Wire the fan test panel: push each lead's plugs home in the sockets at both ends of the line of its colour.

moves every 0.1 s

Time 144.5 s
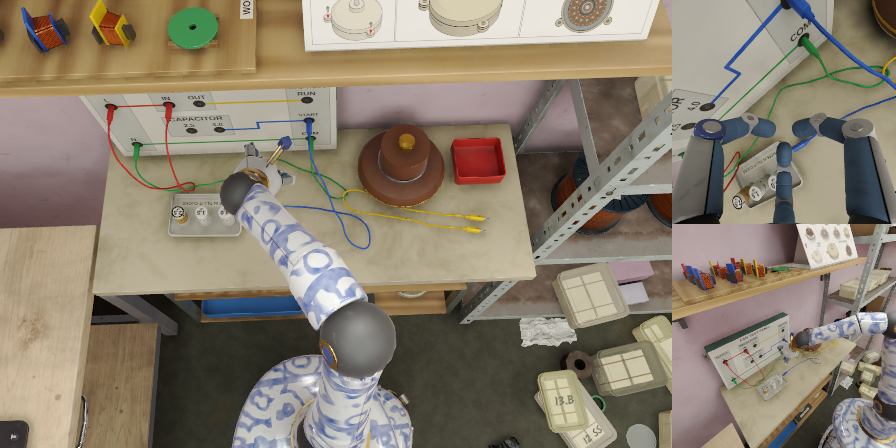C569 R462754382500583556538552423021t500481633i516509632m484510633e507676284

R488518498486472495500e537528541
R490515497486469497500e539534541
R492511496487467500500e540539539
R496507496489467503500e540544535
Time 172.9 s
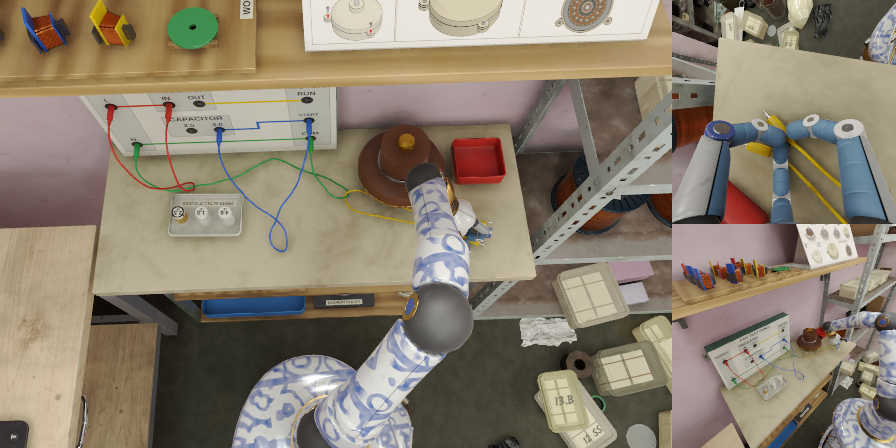C569 R572782353549586486418551525006t500493626i511505632m487503632e533689291

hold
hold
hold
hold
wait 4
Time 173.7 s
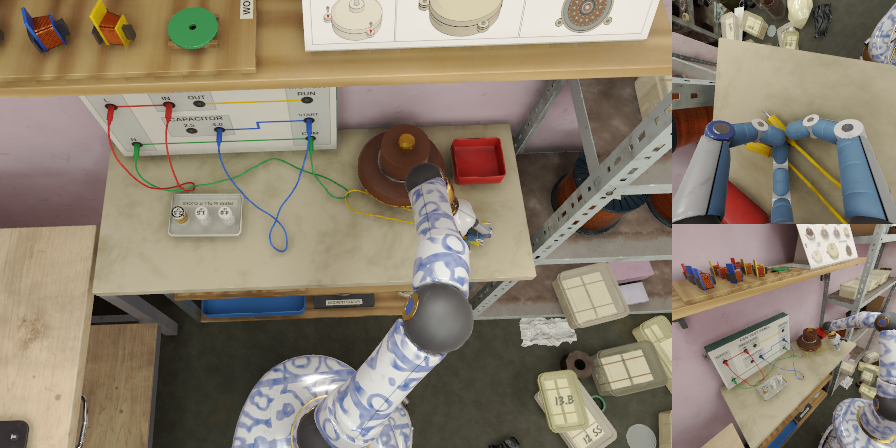C569 R572782353549586486418551525006t500493626i511505632m487503632e533689291

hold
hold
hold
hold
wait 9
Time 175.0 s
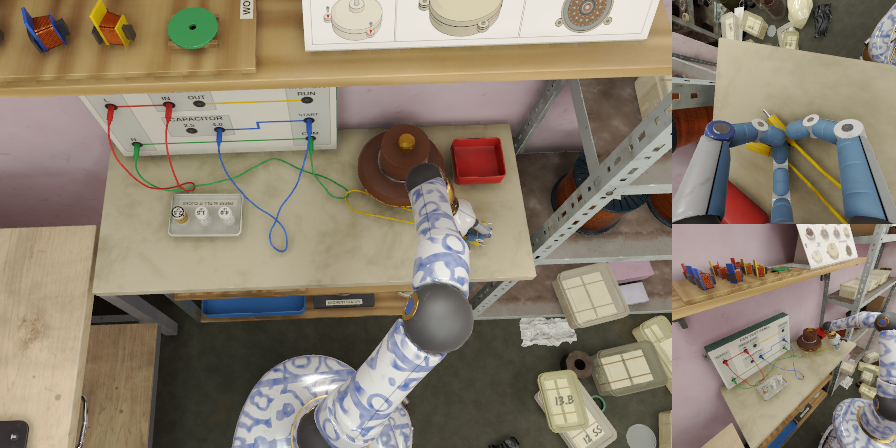C569 R572782353549586486418551525006t500493626i511505632m487502632e533689291

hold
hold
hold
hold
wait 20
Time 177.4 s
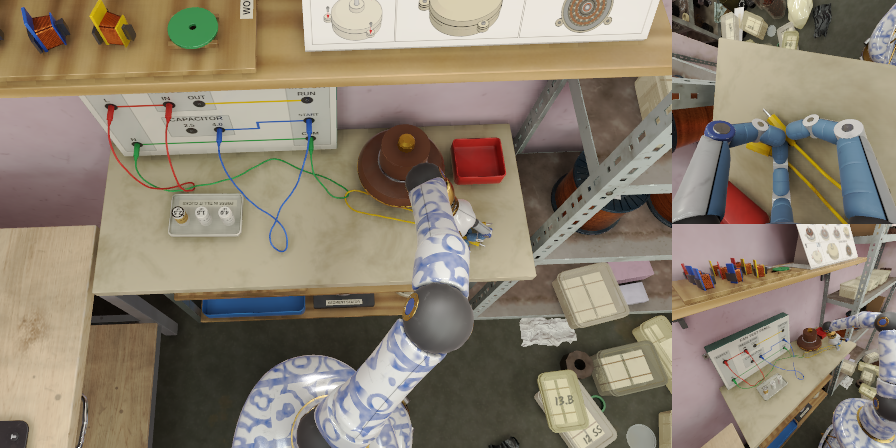C569 R572782353549586486418551525006t500493626i511505632m487502632e533689291

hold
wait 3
R500490500
R497474500
R488459499t500501501m513498492
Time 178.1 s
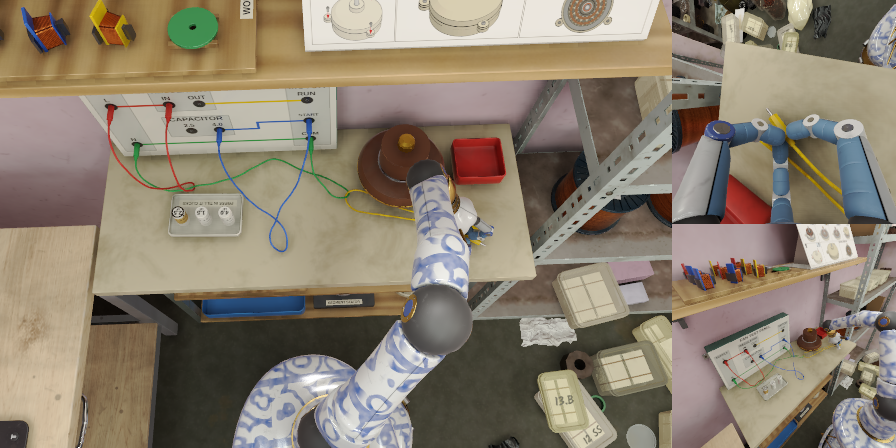C569 R572778353549586486418551525006t500492627i511505632m487503632e532687290

R479454498i488495492
R470456498500499500500
R463462499499497499500
R461470500497492499500
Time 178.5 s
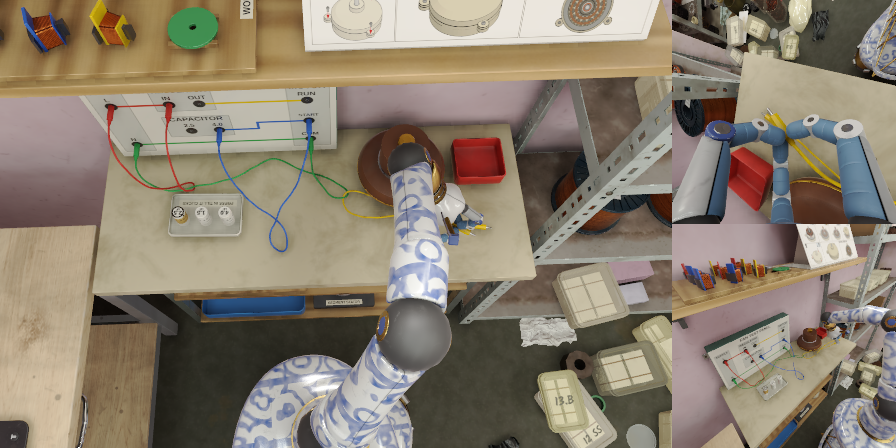C569 R562762352550586487418551524006t500492627i511505633m488503633e522680284

R462477501496486498500e483490490
R468483502495482498500e485492490
R473487502495481497500e485493490
R475490503495481497500t500501501
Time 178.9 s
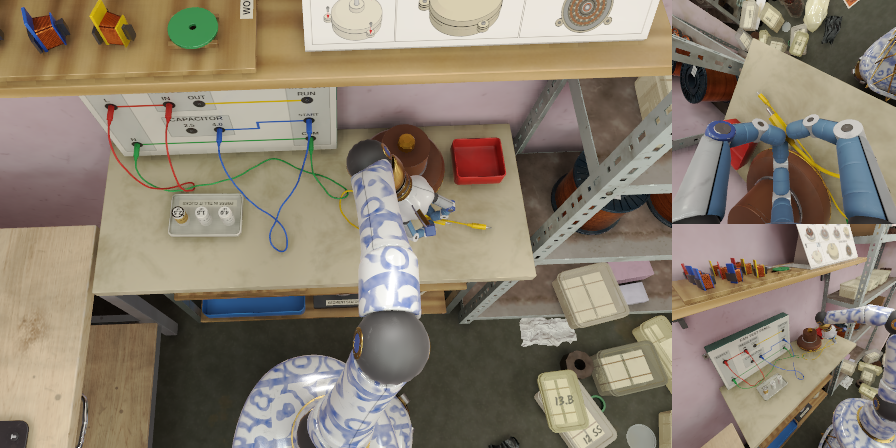C569 R546752354555583494417555500006t500493627i511505633m487503633e515676279

R476490503495482497500
R476490503496482497500m513497492
R475490504496481497500
R475491504496481497500
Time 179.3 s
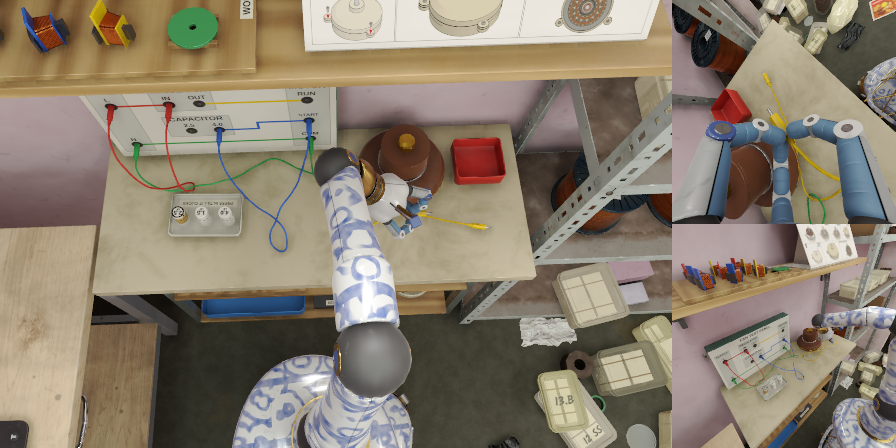C569 R536747355560580505423559474005t500493627i511505633m488503633e508674275

R476491505497482496500m513497491
R476491506497481496500
R475491507497481496500
R476492507498481496500
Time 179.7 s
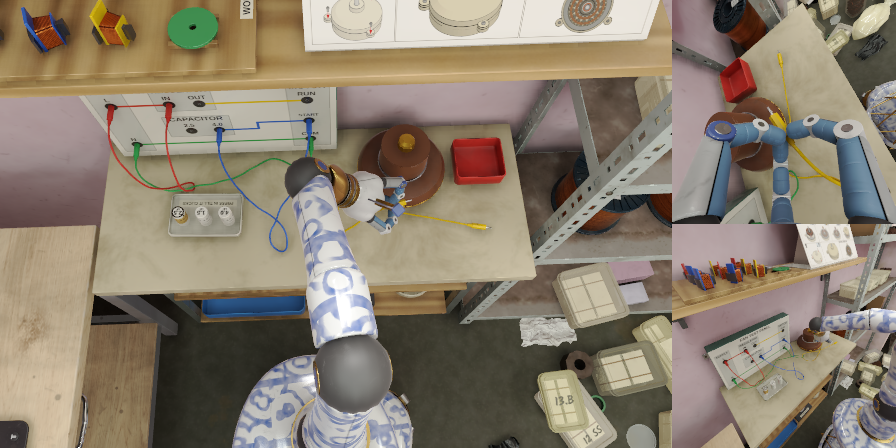C569 R526744358561577518437561452005t500493627i511505633m488502633e502672271

R476492508498481495500i488494491
R477492509498481495500
R477492511498481495500
R477492511499482495500
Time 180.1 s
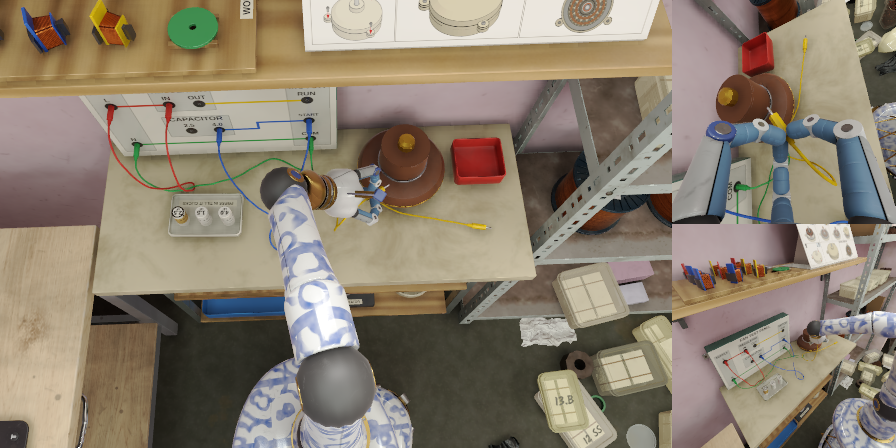C569 R516740363560573532457563436005t500493627i511505633m488502633e497671267

R477493512500481495500
R478493513500481495500
R479493514500481495500
R479493515500481495500
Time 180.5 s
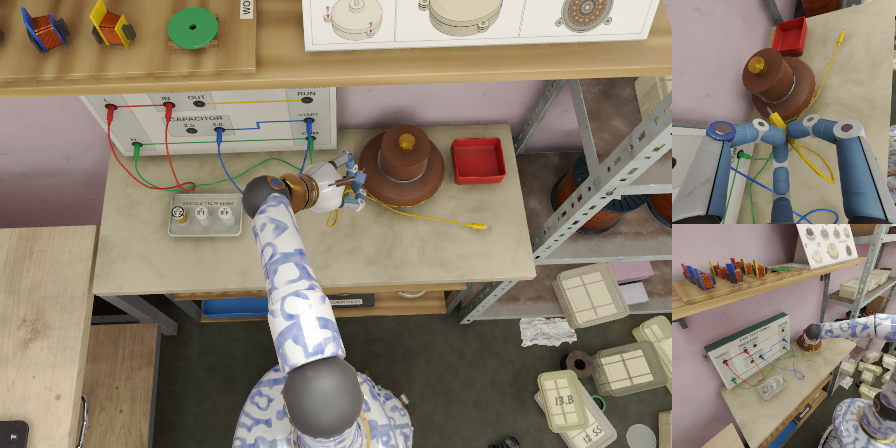C569 R506737369555569548481565427005t500493627i511505633m488502633e494671264

R479494516501481494500
R480494517502481494500
R481495518502481495500
R482495519502481495500
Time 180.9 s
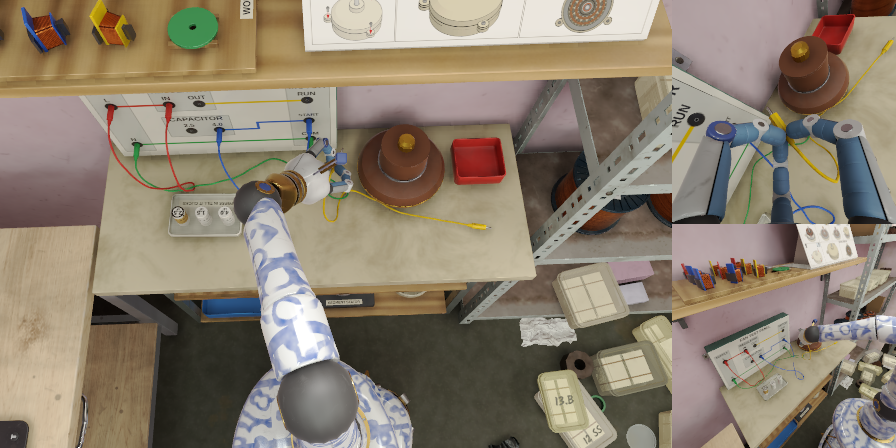C569 R498734376546564562507567426005t500493627i511505633m488502633e493670263

R483496520502481495500
R484497523502481496500
R484497526503482496500e515501514
R485498528503485497500
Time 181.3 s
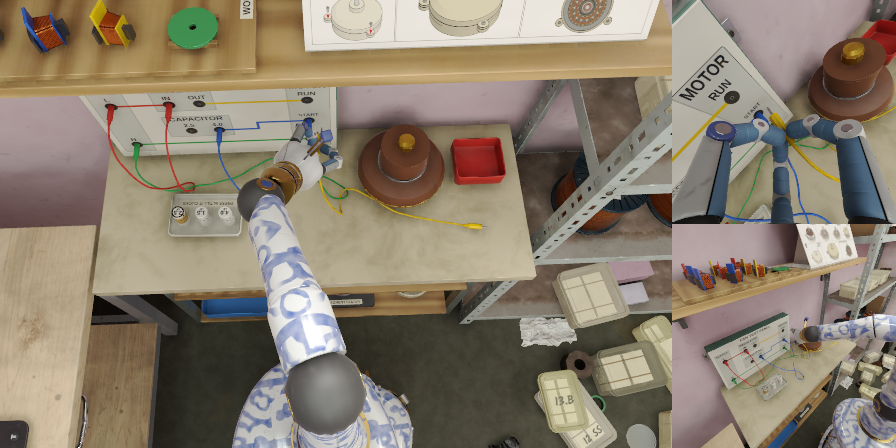C569 R490732386532559574531568433005t500493627i511505633m488502633e496671267

R488499528503489498500
R492501523502493499500t500500502i487495490m513498490
R496501516
R499500508
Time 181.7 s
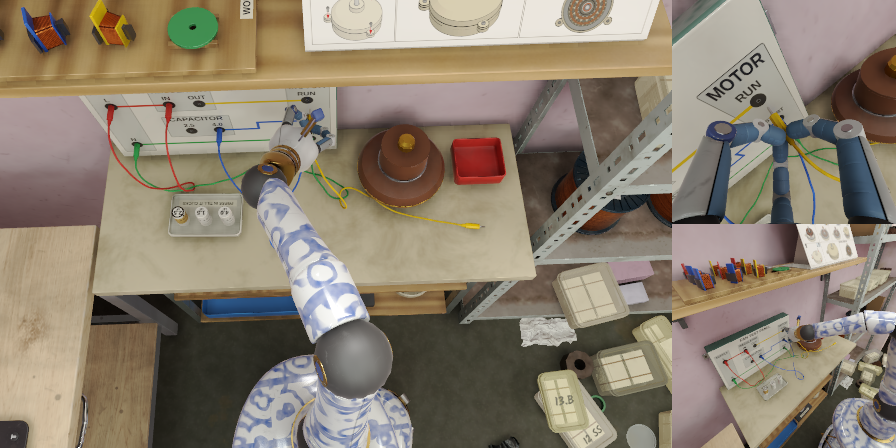C569 R487733396525557579540568438005t500493628i511505633m488502633e504673276

R500500503
hold
hold
hold
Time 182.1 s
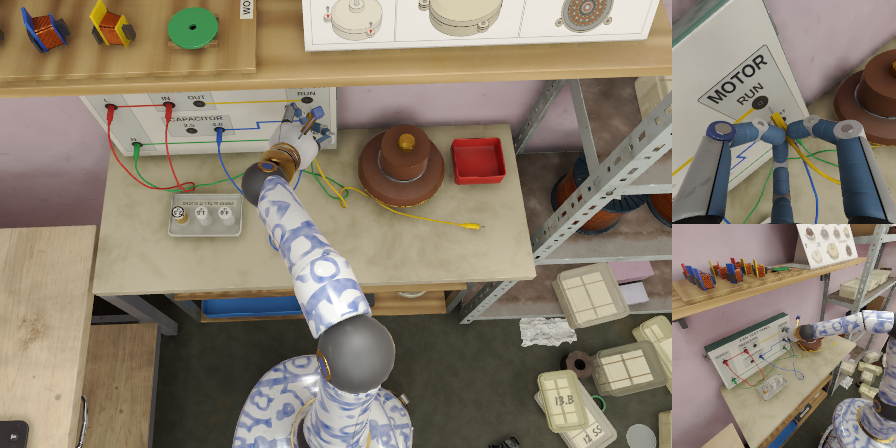C569 R487733397525556579540568439006t500493628i511506633m487502633e504673277

R500499500500500499500
hold
R500500500
hold
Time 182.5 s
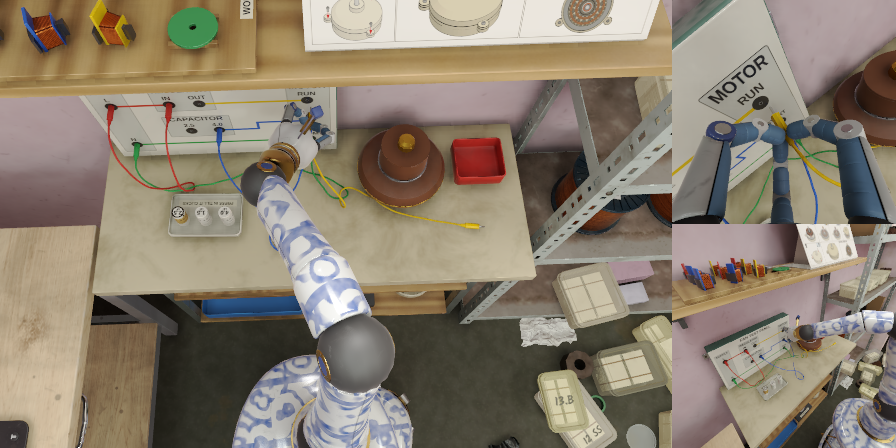C569 R487733397525556579540568439006t500492629i511506633m487502633e504674277

R500500500498499500500
R500499502496498500500
R499498503494497500500
R499498503493497500500
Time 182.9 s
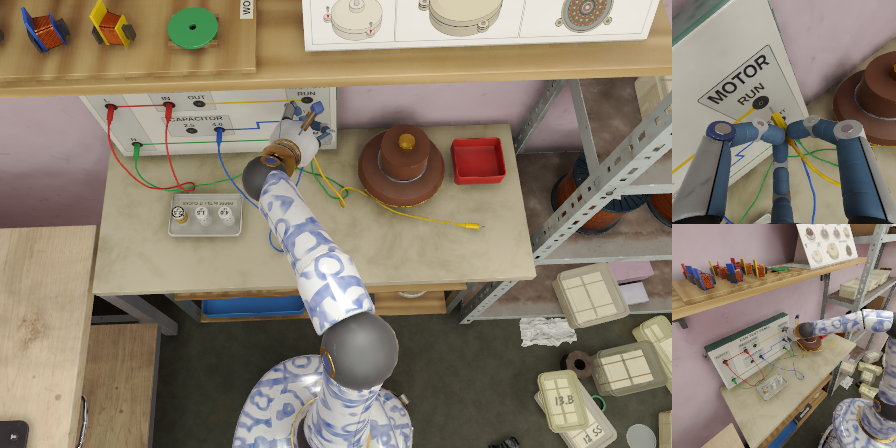C569 R486732397523560577542565436006t500492629i511506633m487502633e506674278

R498498503493497500500
R499499504494497499500
R499499504494497499500
R498498503494497500500t500501500i488494491m514498490
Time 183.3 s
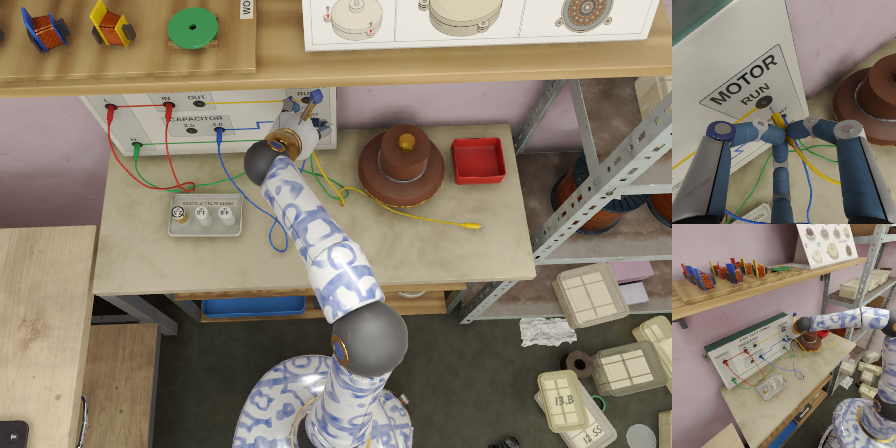C569 R486732399521567572545558433006t500492629i511506633m487502633e509676283

R499498502495497500500
hold
R500500501
R499500500
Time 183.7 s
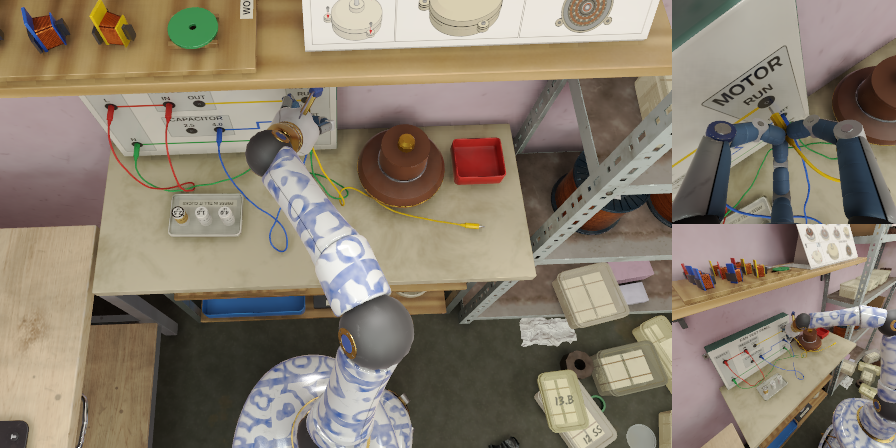C569 R486732399519570569547555431006t500492628i511506633m488502633e511677285

hold
hold
R500499501
R500499503
R500499503
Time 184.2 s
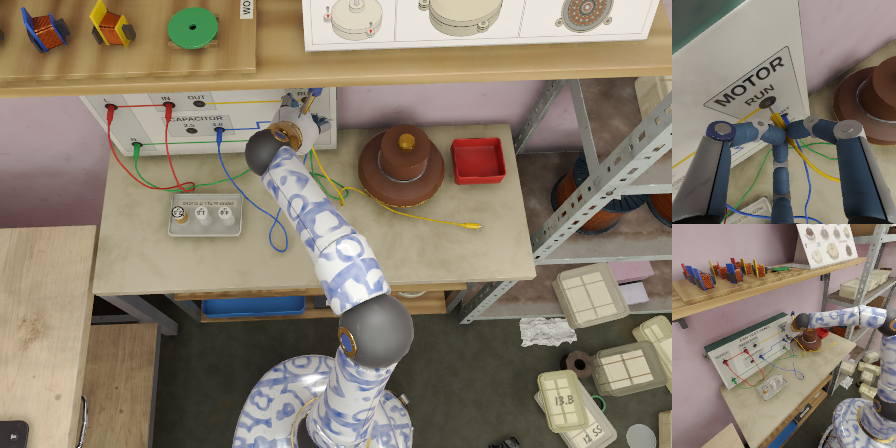C569 R485732400519570569547556431006t500492628i511506633m488502633e511677285

R500500503
R500500504
R500500506
R500499506
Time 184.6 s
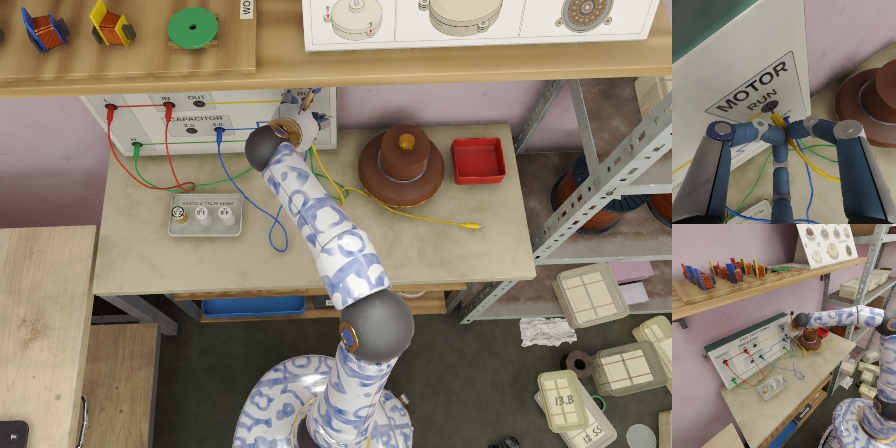C569 R485732402519570569547555431006t500493628i511506633m488502633e511678287

R499498506i489493491m514499490
R499498506
R500500506
R500500504
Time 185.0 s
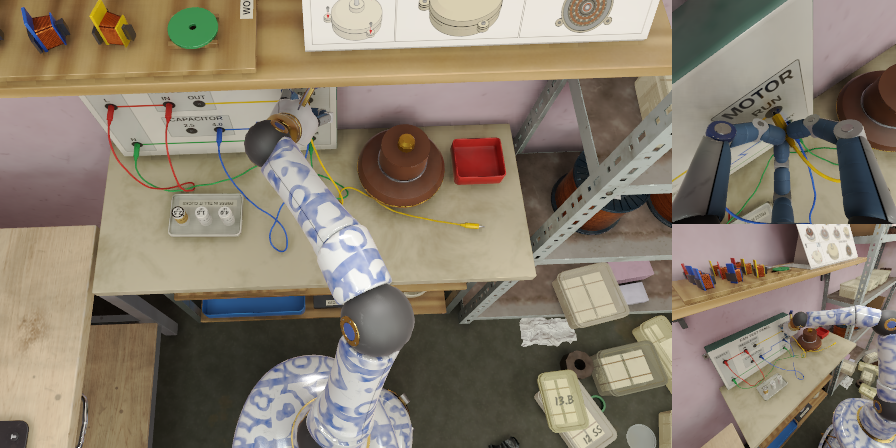C569 R485731404519570569547555431006t500493628i512506633m488504633e512679289

Rm513497490
Ri488494491
R500500502m513496490
hold
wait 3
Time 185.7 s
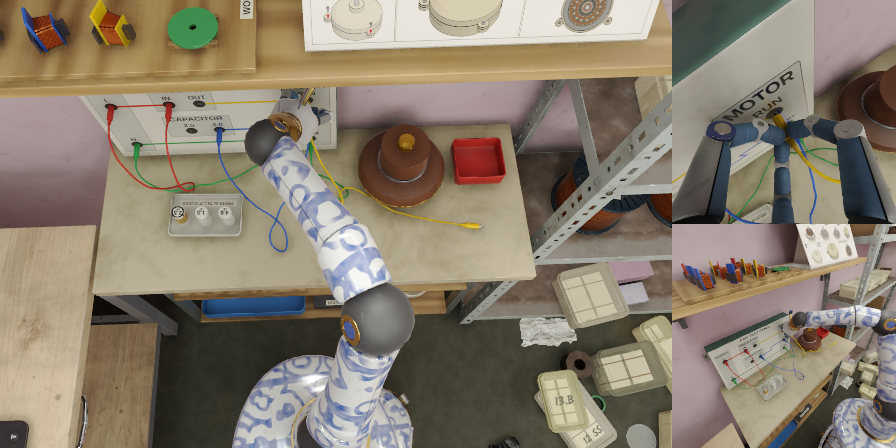C569 R485731404519570569547555431006t500493628i512506633m488504633e512679289

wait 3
Rm512496491
hold
hold
Rm512496491
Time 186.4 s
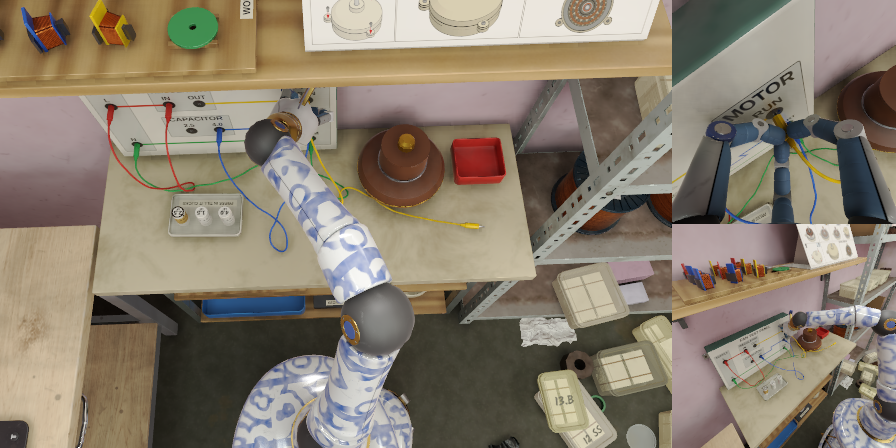C569 R485731404519570569547555431006t500493628i512506633m488504633e512679289

hold
R500500500
Rm512495491
Ri488494491
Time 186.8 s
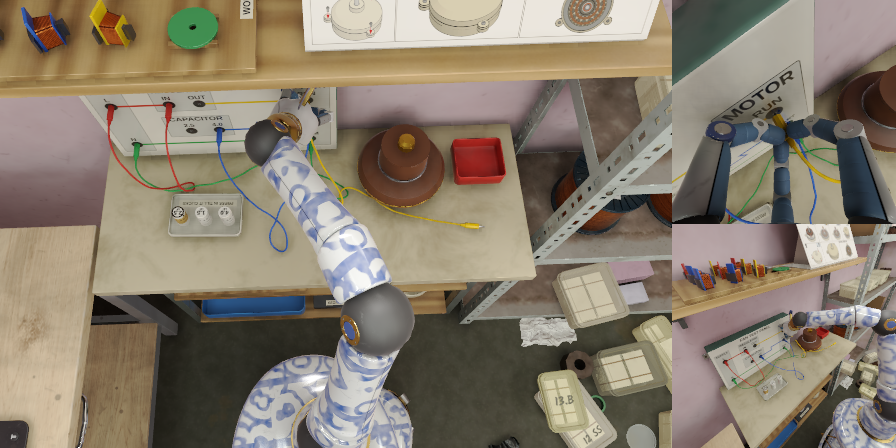C569 R485731404519570569547556431006t500492628i512505633m488503633e512679289

R500500501
R500500500
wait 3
Ri491496493m509497493
Rt500501500i497498498m503499498
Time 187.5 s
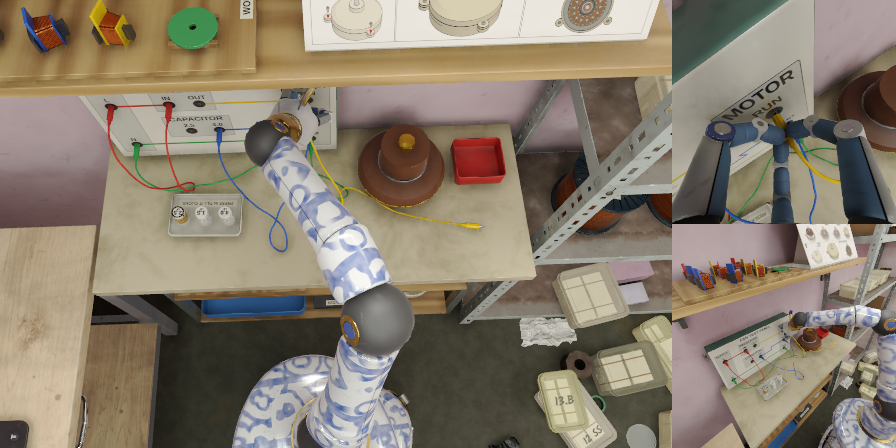C569 R485731404519570569547556431006t500492628i511505633m488503633e512679289

Rt500499500i501500500m499500500
Rt500498500i501501500m499501500
Rt500497500i502501500m498501500
Rt500497500i503502500m498502500
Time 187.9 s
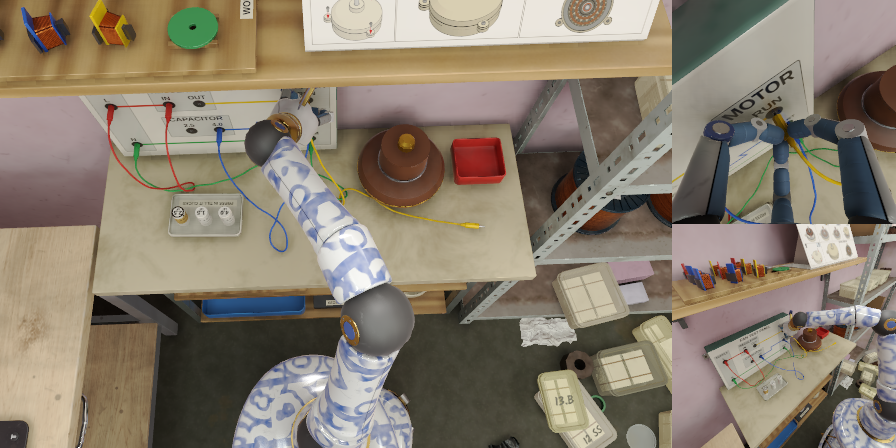C569 R485731404519570569547556431009t500491628i513506633m486504633e512679289

Rt500497501i503502500m497502500
Rt500496503m499503500
Rt500496503m500503500
Rt500496503i500501500
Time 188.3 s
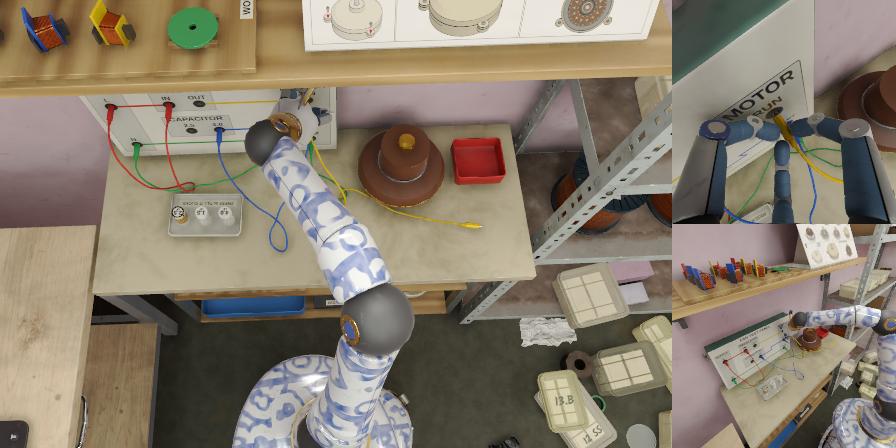C569 R485731404519570569547555431015t500487630i515508633m485506633e512679289

R500500500501500500500i499501499
R501500499507499501500
R501501498513498502500
R502502496516497502500m500501500
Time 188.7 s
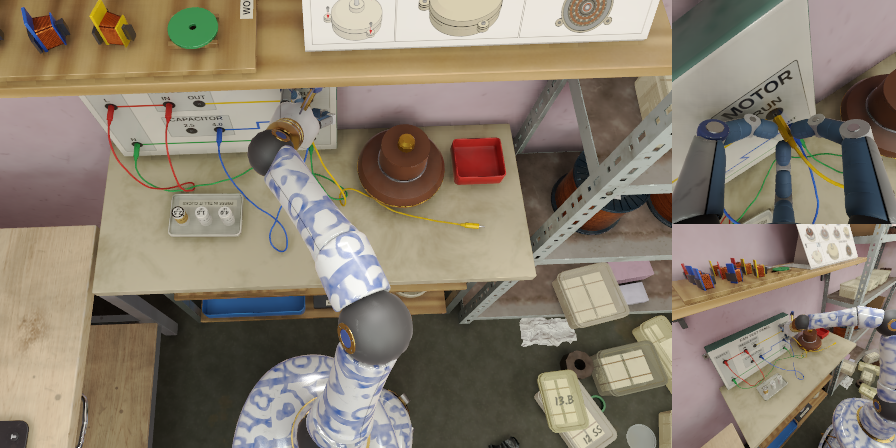C569 R486731404517563576547562437017t500484633i514509633m485508633e510677285

R501502495517497502500
R502502495517497502500
R501502494516497502500
R499502496510498501500
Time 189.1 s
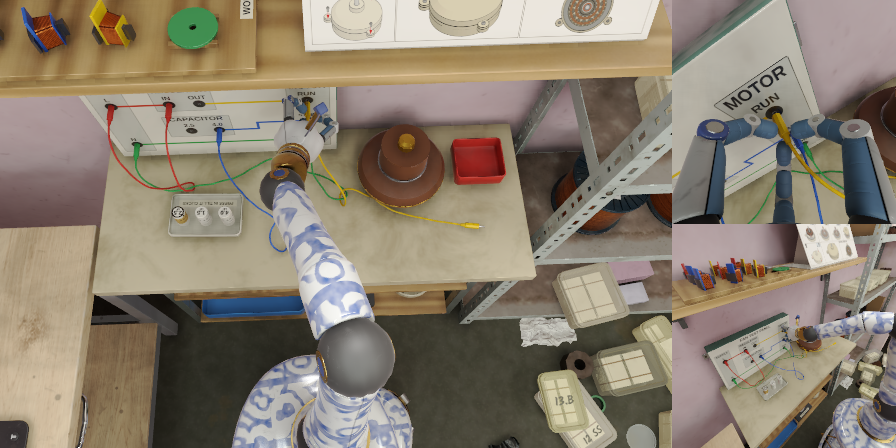C569 R486732402513544589548576456017t500484633i514509632m485509633e504673275

R499501499504499501500
hold
hold
Rt500503500i498498500m503498499
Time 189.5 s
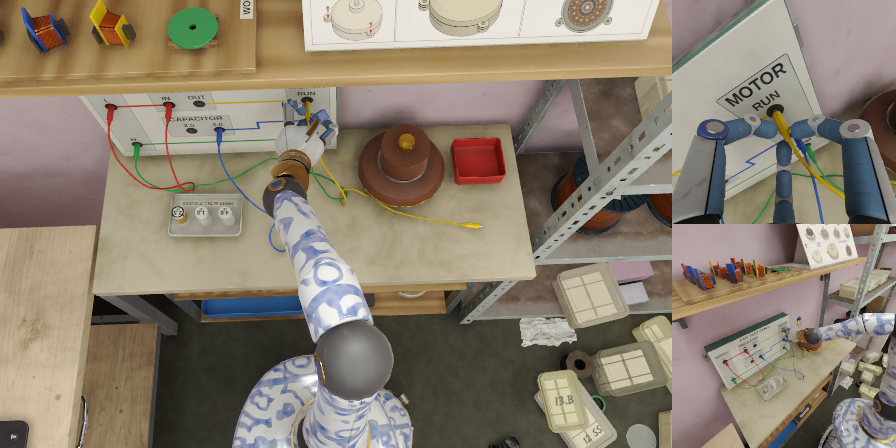C569 R486732401512541590548578459017t500484633i514509632m485509633e503673275

Rt500505500i496497500m505497499
Rm505497500
Rt500504500i496498500m504498500
Rt500502498i496498497m504498497
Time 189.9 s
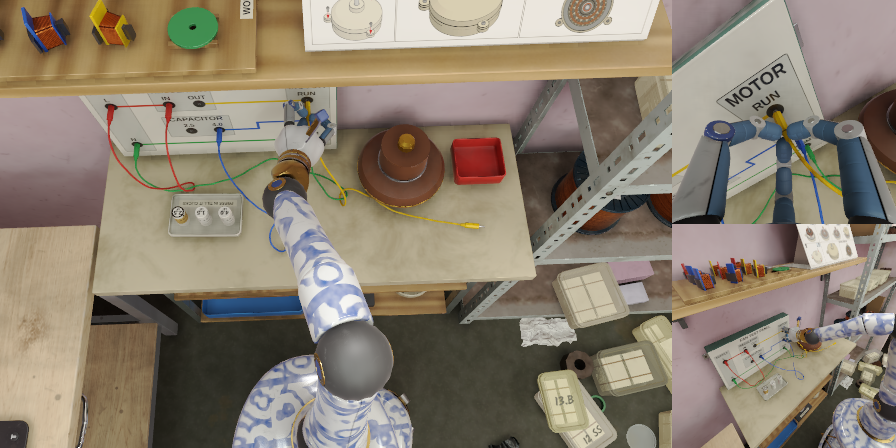C569 R486732402512541590548578459007t500489633i510506633m490506633e503673275

Rt500506495i491495493m508495493
Rm509495493
R500500502t500508496i489494493m510494493
R500500505t500508495i488493491m512494491
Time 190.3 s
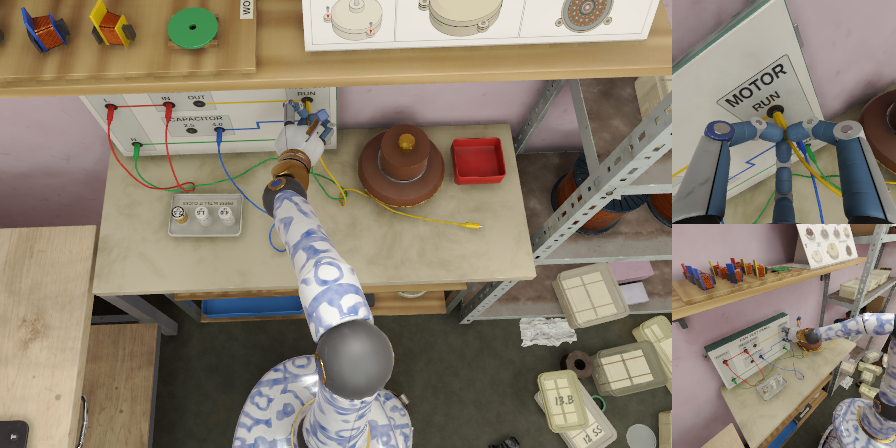C569 R486732402512541590548578459005t500491631i509506632m491505632e504673275

R500500508t500508495
R499500510
R499500511t500507496i489492492m511493492
R500501513
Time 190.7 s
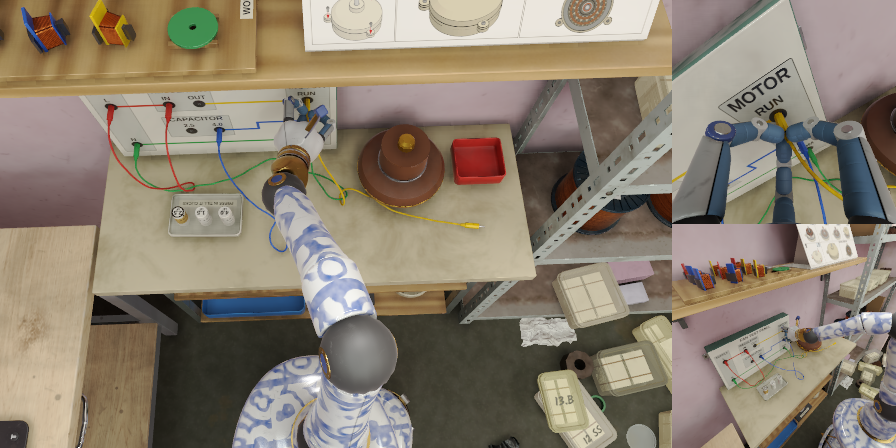C569 R485732404512541590548578459005t500491630i509507631m490506632e505674277

R500502512
R500501514t500507496i488492491m513493490
R500502514i487491491m513492490
R501502512t500507496i486490491m514491490
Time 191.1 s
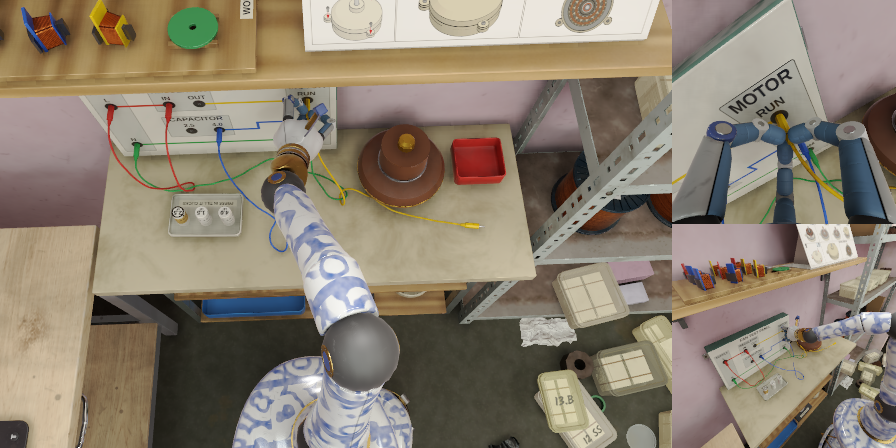C569 R485731404512541590548578459005t500493629i510508630m490507631e506674279

R501502506
R501502501
R501502500
hold
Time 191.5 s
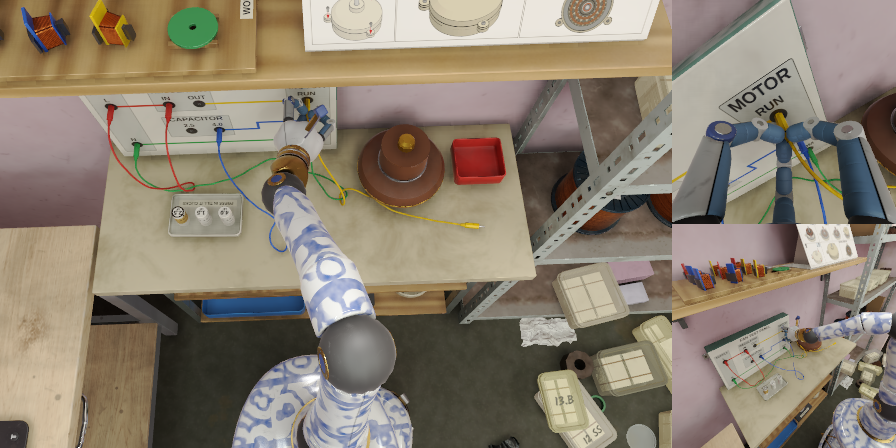C569 R485732403512541591548578459004t500492630i509506631m491505632e505674277

hold
R501502502t500507496i488492491m513493490
R501501499t500503498i492494494m508495493
R498497491t500496501i500499499m500500498
R495493480t500490502i507503501m494504500
R496489465499503500500i508505501m492506501
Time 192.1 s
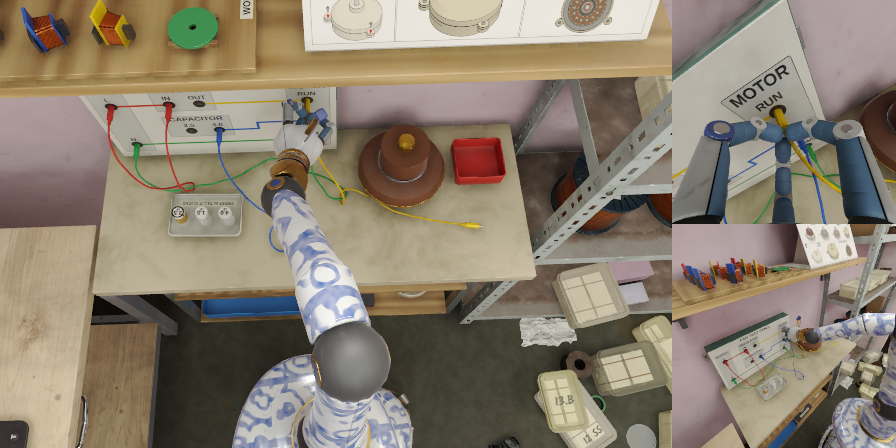C569 R485730400512541591548578459007t500488631i510505631m490505631e501672272

R502490457498506501500m493505502
R512496462496511502500i503502501
R521502470495516504500m499501501
R525506477494519505500
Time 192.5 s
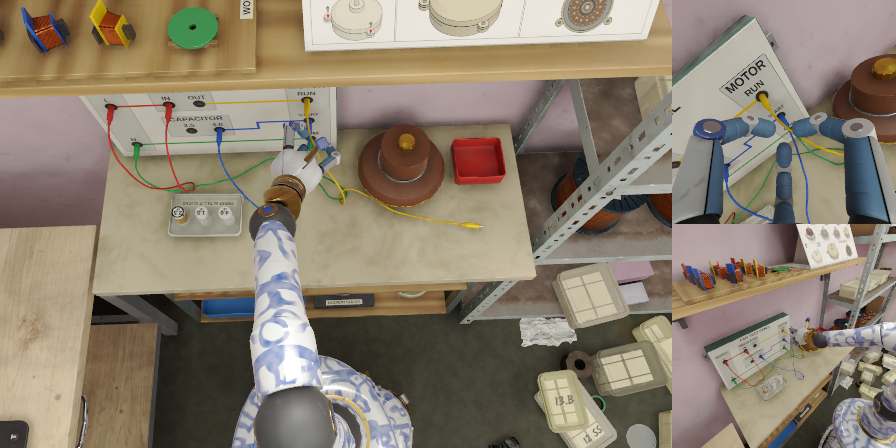C569 R488728384523545587539578450022t500481633i517509633m483510633e486670255

R523507480494519505500
R522507481494518505500
R522507483495518505500
R523506484496519505500
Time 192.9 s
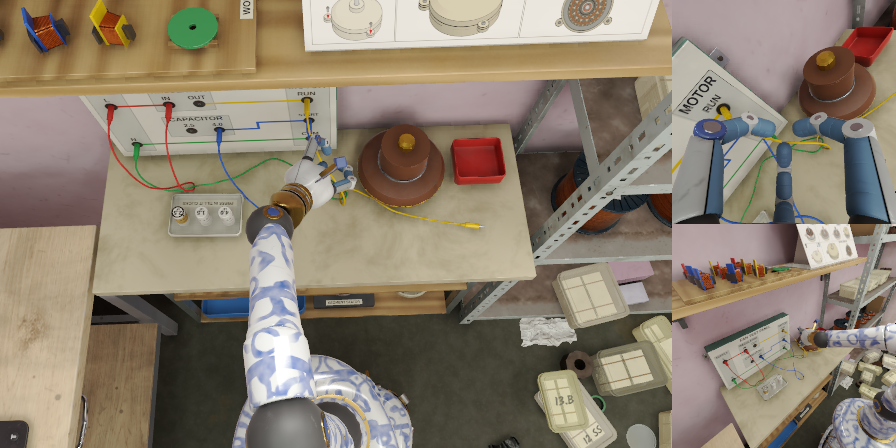C569 R498731376539553575518576437022t500481633i517509633m483510633e484670253

R522506485496519506500
R523507485496518506500
R523507485497518506500
R523507486498518506500
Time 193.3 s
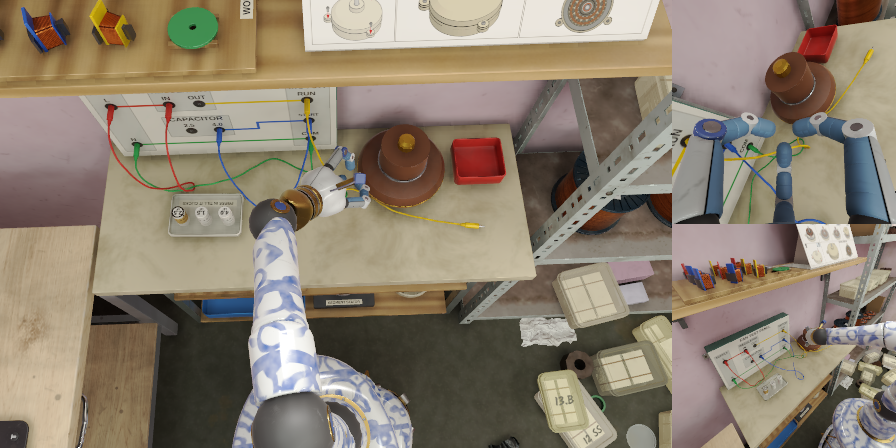C569 R508734369552560561494573432022t500481633i517509633m483510633e486670255

R523507487498518506500
R524508488499519506500
R523508488499518506500
R523509489499518506500
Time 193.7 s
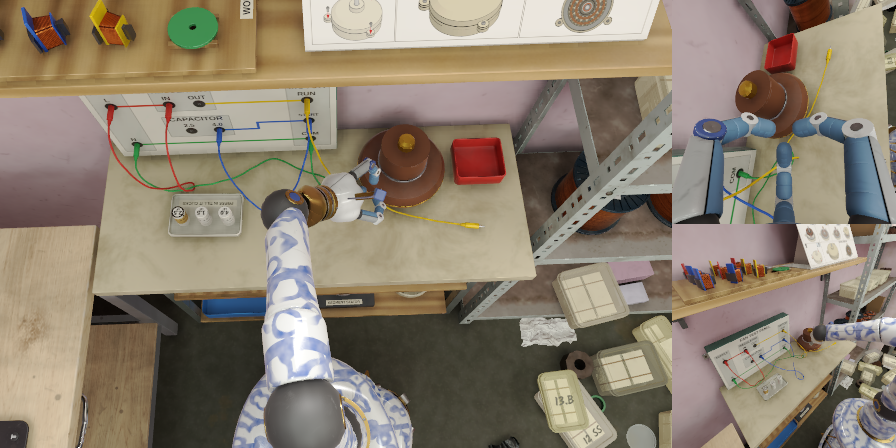C569 R517738364559566547473571435022t500481633i517509633m483510633e489670259

R524509489500518506500
R524510491500518506500
R524509491501518506500
R524510493501518506500
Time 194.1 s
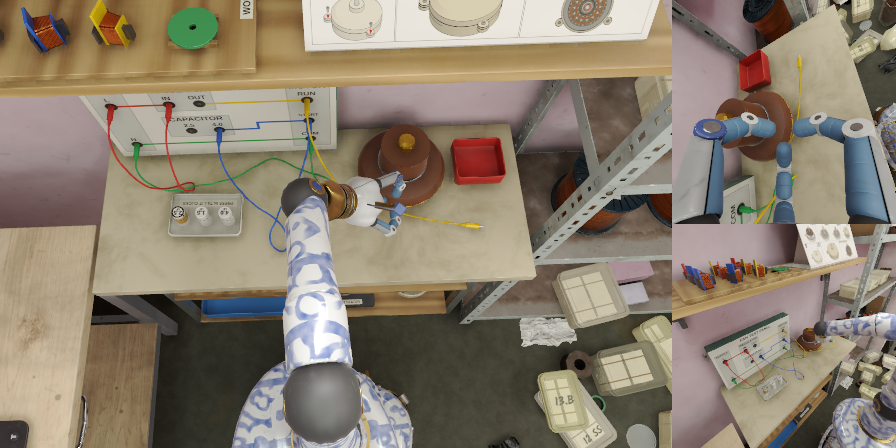C569 R528742358563572529448567447022t500481633i517509633m483510633e495670264

R524511494501518506500
R524512495502518506500
R524513497503518506500e522505516
R523513499503518506500
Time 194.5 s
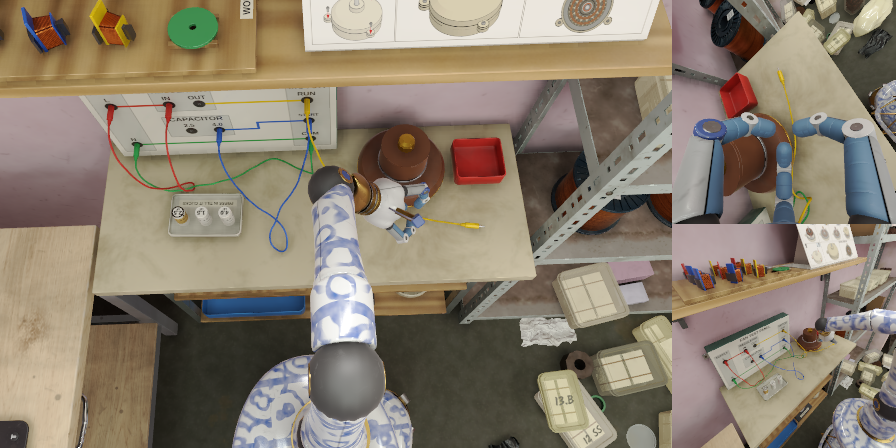C569 R538748356562577515430562465022t500481633i517509633m483510633e503672270

R523514500503518505500
R522515502503517505500
R523516504503517505500
R523517506504518505500
